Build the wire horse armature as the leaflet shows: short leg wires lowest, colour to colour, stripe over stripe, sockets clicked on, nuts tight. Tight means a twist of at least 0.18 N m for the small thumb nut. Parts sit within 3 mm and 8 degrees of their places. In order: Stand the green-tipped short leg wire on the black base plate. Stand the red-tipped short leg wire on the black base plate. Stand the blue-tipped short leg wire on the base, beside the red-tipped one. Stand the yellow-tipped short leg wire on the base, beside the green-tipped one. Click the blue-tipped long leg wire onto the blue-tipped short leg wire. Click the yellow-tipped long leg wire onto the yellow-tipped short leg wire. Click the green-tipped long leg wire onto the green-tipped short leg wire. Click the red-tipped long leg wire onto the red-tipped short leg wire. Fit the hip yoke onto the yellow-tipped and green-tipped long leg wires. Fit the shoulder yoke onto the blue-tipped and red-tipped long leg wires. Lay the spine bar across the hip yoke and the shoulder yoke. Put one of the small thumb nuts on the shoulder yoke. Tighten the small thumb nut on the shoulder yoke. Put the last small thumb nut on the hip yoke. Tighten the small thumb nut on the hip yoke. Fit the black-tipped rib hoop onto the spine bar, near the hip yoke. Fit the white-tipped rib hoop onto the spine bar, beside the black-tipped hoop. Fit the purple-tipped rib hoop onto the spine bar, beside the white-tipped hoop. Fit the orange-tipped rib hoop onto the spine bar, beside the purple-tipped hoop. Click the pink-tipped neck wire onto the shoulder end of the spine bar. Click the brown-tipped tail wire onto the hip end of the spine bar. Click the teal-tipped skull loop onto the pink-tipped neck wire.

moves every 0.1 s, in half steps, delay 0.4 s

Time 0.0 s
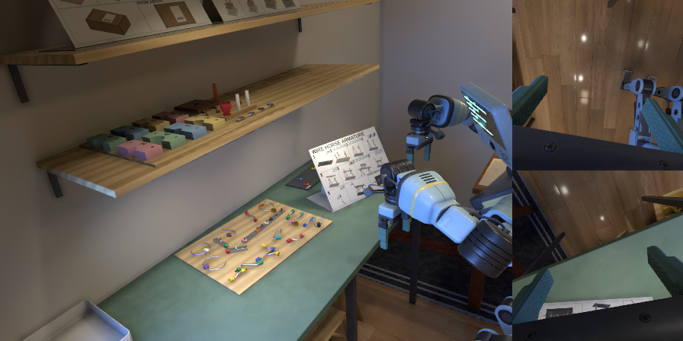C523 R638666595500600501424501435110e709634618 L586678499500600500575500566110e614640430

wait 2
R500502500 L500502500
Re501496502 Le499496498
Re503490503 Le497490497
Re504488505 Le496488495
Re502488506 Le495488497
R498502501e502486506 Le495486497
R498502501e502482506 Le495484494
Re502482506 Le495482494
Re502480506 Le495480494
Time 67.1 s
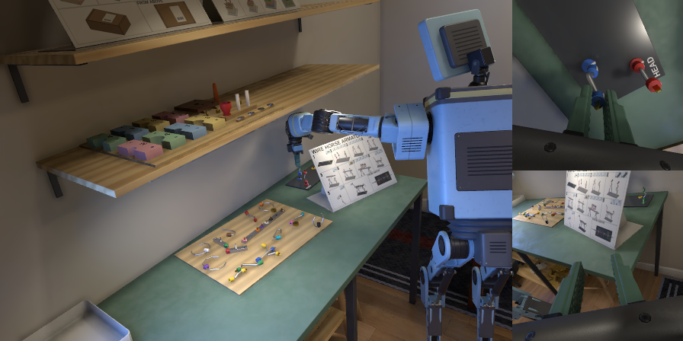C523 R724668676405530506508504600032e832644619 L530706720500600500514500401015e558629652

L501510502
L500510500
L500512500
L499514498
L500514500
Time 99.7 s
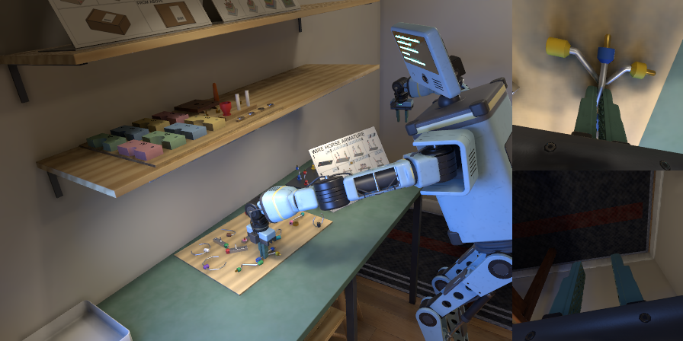C523 R686683782512598514418502557032e718624707 L482727560500600500568500427005e544646522

R437476404490484516500 L574454568514496486500
R437478404490484516500 L578464570513496484500
R437476404488484517500 L577460569514494486500
R437478404488484517500 L578460570514494486500
R437478404490484516500 L577460569514496486500e500488500
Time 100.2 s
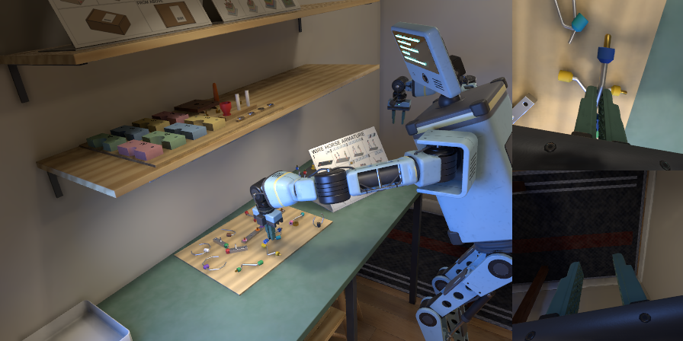C523 R672678761499600509412495547036e729623704 L493711570506600507570501429005e543636515

R437476404490484516500 L576462570516496484500e498486507
R435476406490484516500e494492499 L576462570516496484500
R435478406490484516500e488490502 L577462569514496486500
R432478405488484517500e480486504 L577458571514496486500
R431482407488484517500e477488506 L576460570514494486500
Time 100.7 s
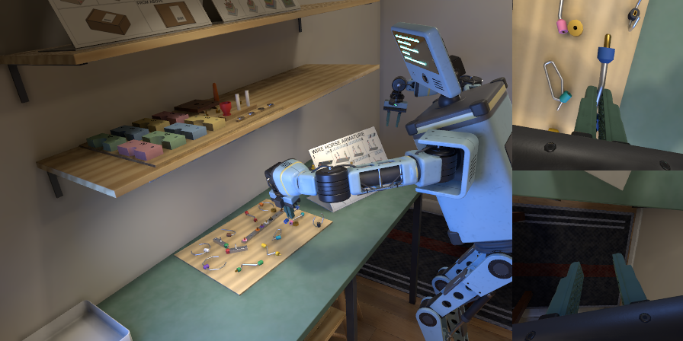C523 R656672735484599499407485534036e735624703 L514701589518596521573501432005e544634513

R428480409488482517500 L576458570514494486500
R426482413488482517500 L574460568514496486500
R422486414488482517500 L574462568516496484500
R420488416488482520500e451486509 L576460570516496484500e499494527
R419488417488480520500 L574460568514496486500
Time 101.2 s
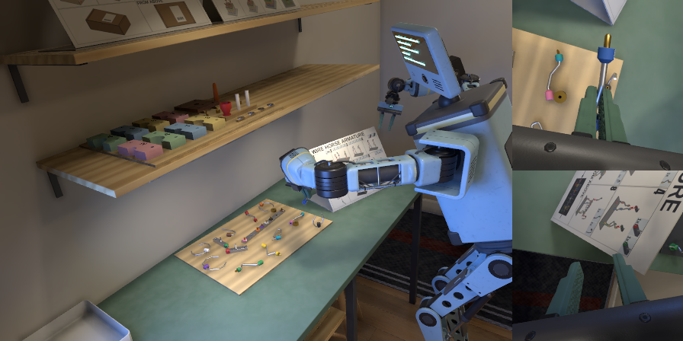C523 R638666710471595487406474522036e731621704 L534691608528590534577501436005e543631516

R417490421488480520500 L565464557511496488500
R414494423488482520500 L552474548510496490500
R409494424488482520500e427498506 L536480535509498492500
R411496426489480522500e422500502 L525486524506498495500
R409496427489480522500 L513492513
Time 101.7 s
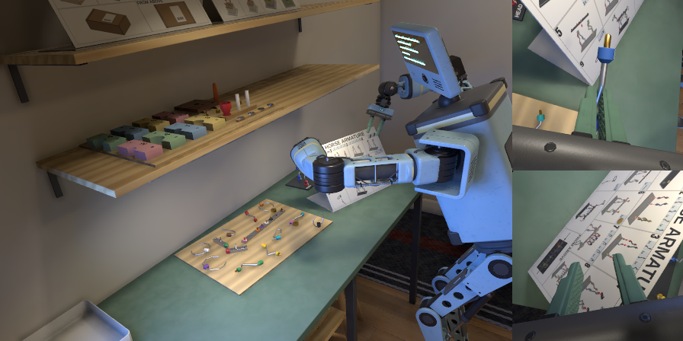C523 R617663687460587471409460509036e719618706 L554680627538580547579499439005e542630524

R410498429488480520500
R409494427487480521500 L500496500
R410496429489480522500
R424498439490484519500e429524486
R438498450491486515500
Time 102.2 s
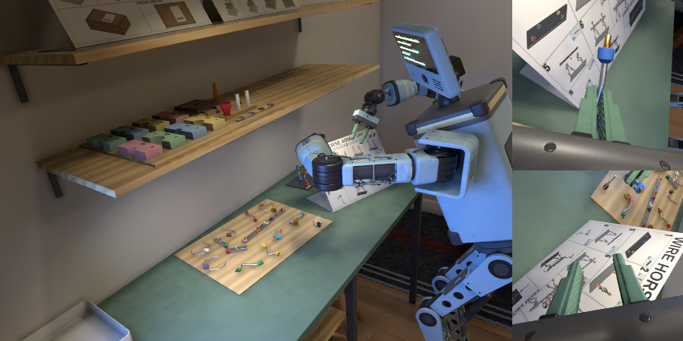C523 R594662666452575454417445498036e699619708 L561676634541576551580498440005e542631529

R455498464495490512500
R468498477496494508500
R484500490
hold
R500500500498500501500
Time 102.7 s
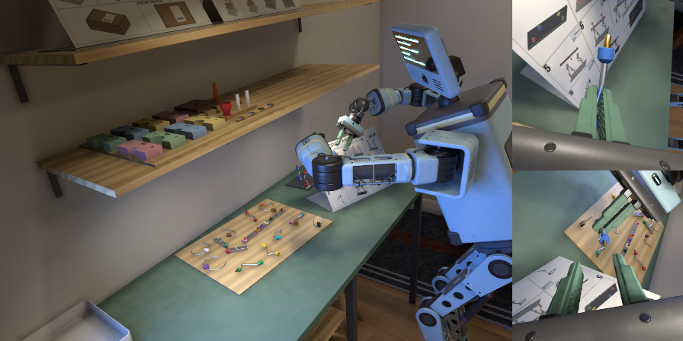C523 R575661650450563440426433492036e678625704 L561676634540576551580498440005e542631528

hold
hold
B500500501
B500500506
B500500517
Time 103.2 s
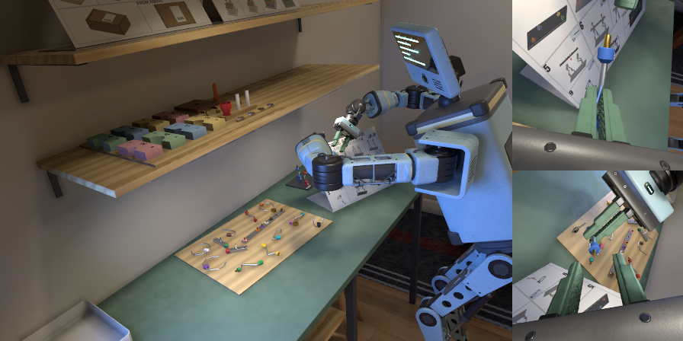C523 R571660647449559438429430491036e674627703 L561676634540576551580498440005e542631528

B500500529
B500500541
B500500551
B500500560
B500500567
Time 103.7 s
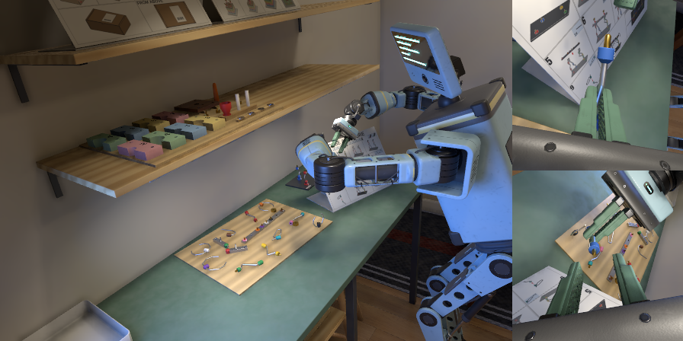C523 R569660644451559436430430489036e671628703 L559676630539576553582498443005e543631526

B500500573
B500500576
B500500577
B500500578
B500500576
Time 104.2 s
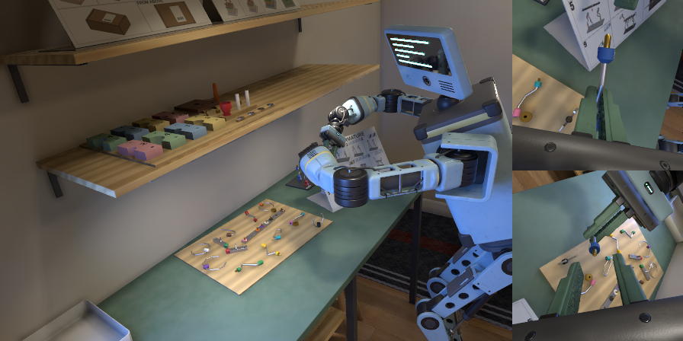C523 R555660619466559427433430474036e644628699 L549676604527576560592498462005e554631500

B500500572
B500500565
B500500557
B500500548
B500500538
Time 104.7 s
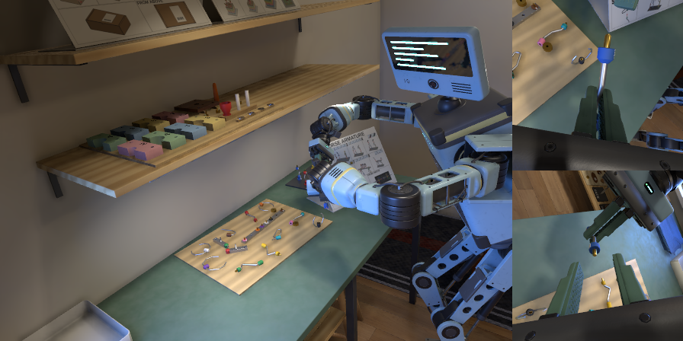C523 R545660583488559420443430456036e608628685 L544676566508576565599498489005e578631469

B500500526
B500500514
hold
hold
hold
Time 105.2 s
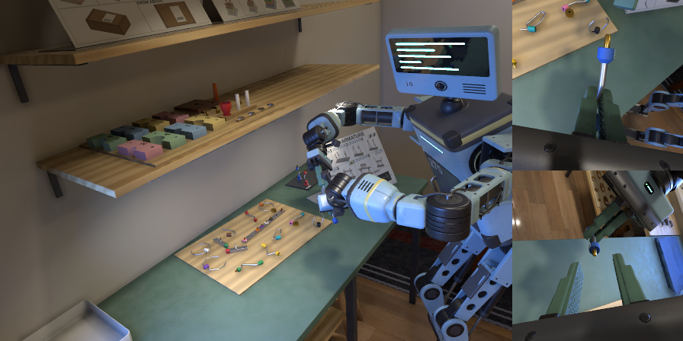C523 R545660558503559419452430447036e586628669 L546676542496575565600498508005e600631451

hold
hold
R504510486500498503500
R510522474498496504500
R509530464498496504500
R505528462
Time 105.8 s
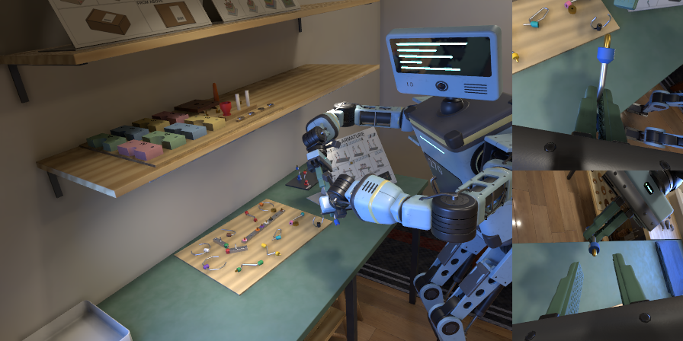C523 R545660556504559419453430446036e584628667 L546676540496576565600498509005e603631449

R505522468
R502516477
hold
R500502497
hold
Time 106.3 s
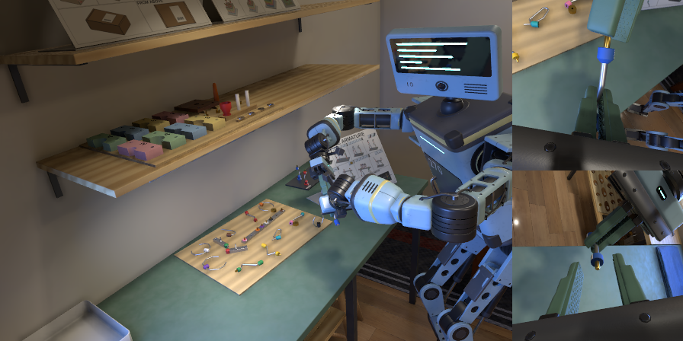C523 R546666550505558419456428446036e581630662 L546676540496576565600498509005e603631449

hold
R500500500500500500464
hold
hold
hold
hold
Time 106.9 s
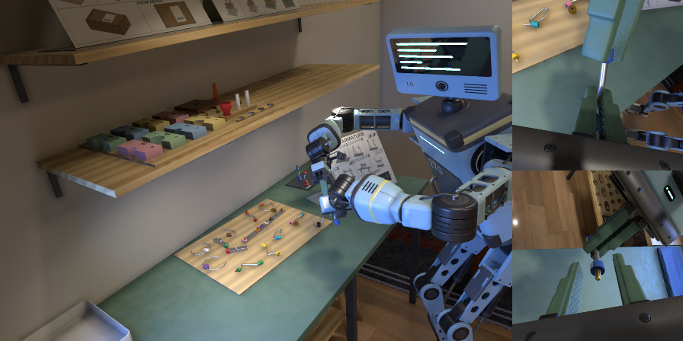C523 R547668547505558419456428446036e580631660 L546676540496576565600498509005e603631449

hold
hold
hold
L500500500500500500517
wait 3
L501490492
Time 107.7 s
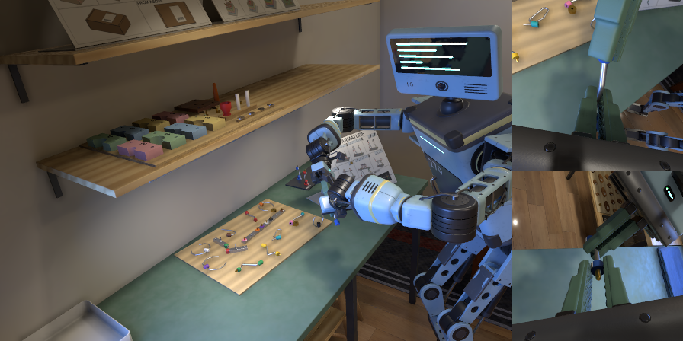C523 R547668547505558419456428446015e580631660 L546676540496576565600498509005e603631449

L502474477
R497500513503502500500 L489474465499492498500
R491502536506504498500 L468496461496480498500
R482506566510510497500 L452522464495470497500
R473508593513514494500e525476549 L443540475495466497500
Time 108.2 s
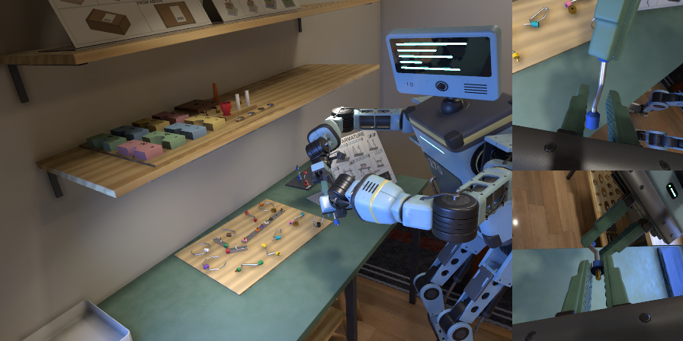C523 R547668547505558419456428446015e580631660 L547674539496576565600498509022e603631449

R470506608516516494500 L442550483495464497500
R471506609518516493500 L443554485493464498500
R471510609518516493500 L445556483493464498500e481502521
R468508609519516495500 L444552482493464498500e479498525
R469508611519516495500 L442552483495464497500e477502529
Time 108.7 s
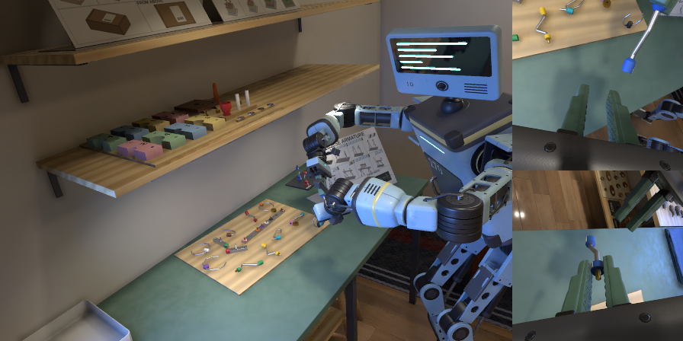C523 R542669563500565424450434444015e584628668 L536678530483578560595496531022e605630447

R471504609518518493500 L444552482495466497500
R471510609518518493500 L446556482493466498500
R471506609519516495500 L444552482493464498500
R475508611518516493500e525484524 L444554482493464495500
R476508613518518493500 L446554482493464495500
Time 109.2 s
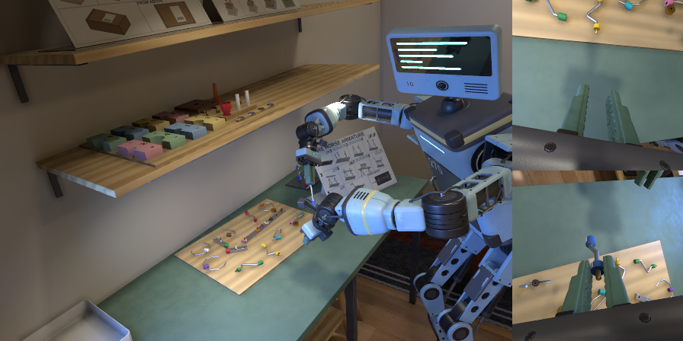C523 R534671592493577436438447443015e593624681 L521692525468582547579496561022e600631453

R478506612519518495500 L452548483493468498500
R482506613521518493500 L459542485494472499500
R486508612521518493500 L467532488496478498500
R489508613521518493500 L477522491497484500500
R492508616521520493500e515488511 L485514494497490500500
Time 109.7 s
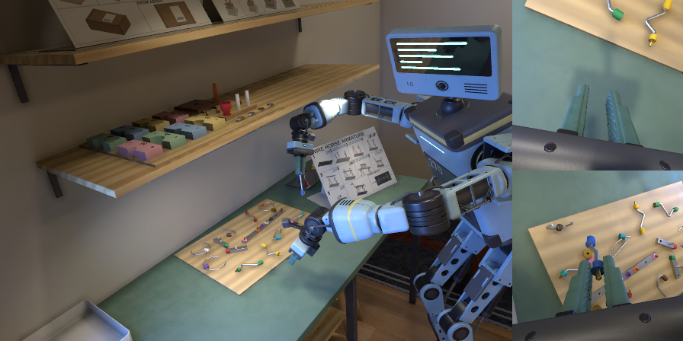C523 R526673622488587451426460446015e599621688 L506706520458586530556498583022e593635464

R496506615522520492500
R500506614522520492500
R503508614522520492500
R507508616523520494500
R510506616523522494500
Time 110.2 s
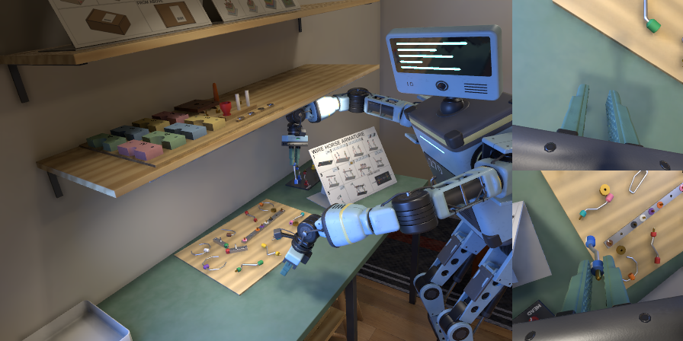C523 R523675653487595471415474454015e604620692 L500713518455587521542500591022e589639473

R512506615522522492500
R512506615522520492500e500494500
R512508615522520492500e496494495 Le498494501
R512504615523522494500
R510508603523520494500
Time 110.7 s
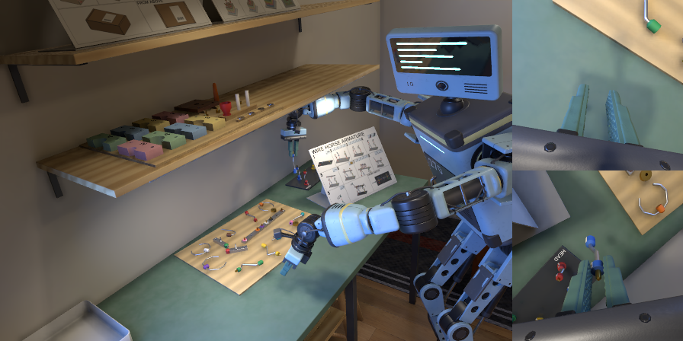C523 R524677681489599491407487466015e607620695 L500713518455587521542500591022e589639473

R507516585518514493500
R505522556512510495500
R502528524
R499526506
hold
